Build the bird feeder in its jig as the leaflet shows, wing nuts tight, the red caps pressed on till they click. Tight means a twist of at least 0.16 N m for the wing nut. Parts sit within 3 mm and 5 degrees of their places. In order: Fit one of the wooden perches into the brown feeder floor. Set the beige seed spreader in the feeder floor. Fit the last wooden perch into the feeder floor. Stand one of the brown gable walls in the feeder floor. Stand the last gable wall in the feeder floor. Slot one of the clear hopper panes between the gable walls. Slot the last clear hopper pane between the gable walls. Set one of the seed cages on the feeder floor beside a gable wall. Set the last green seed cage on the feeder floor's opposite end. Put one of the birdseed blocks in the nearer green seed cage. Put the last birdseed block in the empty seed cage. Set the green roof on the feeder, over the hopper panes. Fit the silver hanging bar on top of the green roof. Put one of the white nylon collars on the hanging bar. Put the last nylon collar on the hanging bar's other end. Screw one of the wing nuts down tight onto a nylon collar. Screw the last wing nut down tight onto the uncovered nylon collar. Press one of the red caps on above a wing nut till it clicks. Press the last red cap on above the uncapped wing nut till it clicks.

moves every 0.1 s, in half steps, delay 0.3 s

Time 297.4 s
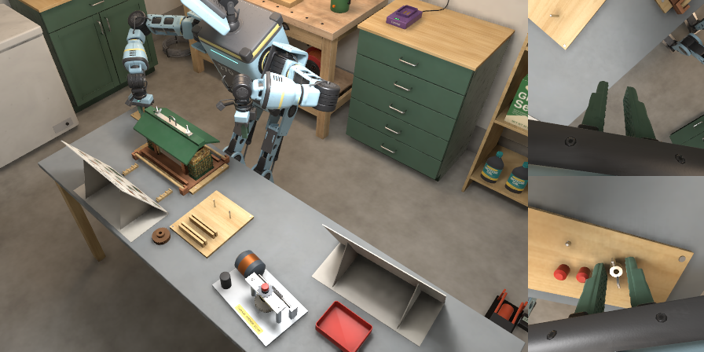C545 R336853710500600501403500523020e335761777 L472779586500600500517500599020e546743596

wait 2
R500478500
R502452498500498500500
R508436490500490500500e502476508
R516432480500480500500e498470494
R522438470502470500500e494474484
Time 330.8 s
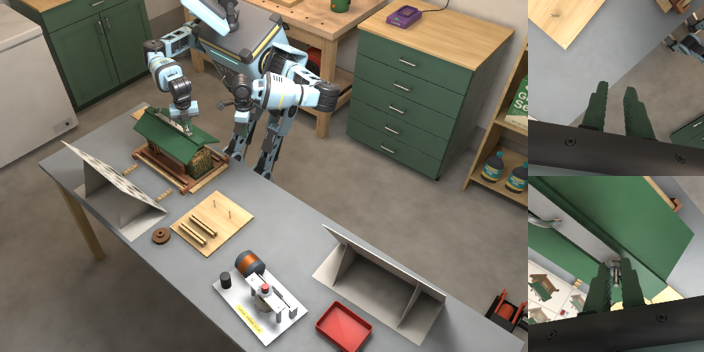C545 R409799616499600501598500518012e373748683 L472779586500600500517500599020e546743596

R500500500500606500500
R500500500500606500500e500488504
R498500500500606500500
R498500500498606500500
R498500500498608500500
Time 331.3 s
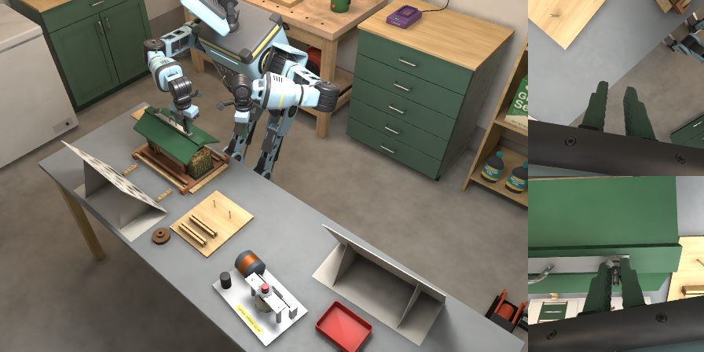C545 R409799616500600501574501433012e373746683 L472779586500600500517500599020e546743596

R498500500500608500500
R498500500500606500500
R498500500500606500500e502488502
R498500502500606500500
R498500502500606500500
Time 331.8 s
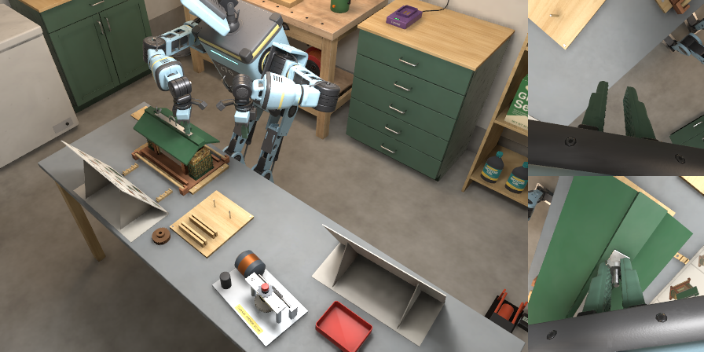C545 R409799615500600500483500401012e373744683 L472779586500600500517500599020e546743596

R498500502500606500500
R498500502500608500500e502484504
R498500502500608500500
R500500502500606500500
R500500504500606500500
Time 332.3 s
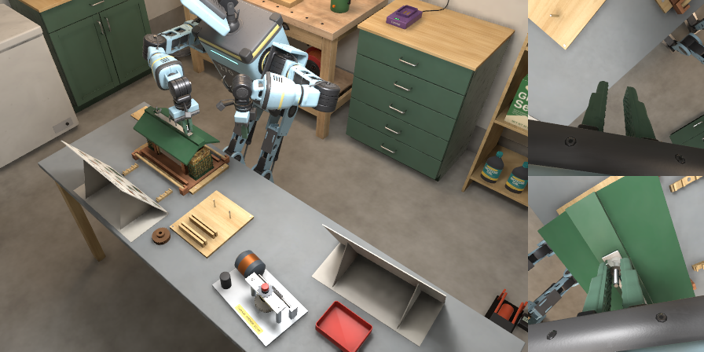C545 R409799615500600500407500462012e374740684 L472779586500600500517500599020e546743596

R500500504500606500500
R500500504502608498500e506480502
R500502502502608498500
R500502502502600500500
R500502502500564500500
